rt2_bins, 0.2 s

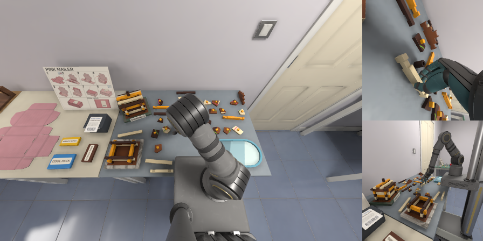R 399 86 24, -3 -34 -94, 100 -10 0, 10, tips 13 28 105, 18 50 106, 4 51 105. Base. Head 0 58. Camera 8 159 745, 53 0 -85, 0 -100 0

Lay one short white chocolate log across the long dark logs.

0 129 129 134 128 128 128 255 128 128 128 128 128 128 128 128 128 128 128 128 128 128
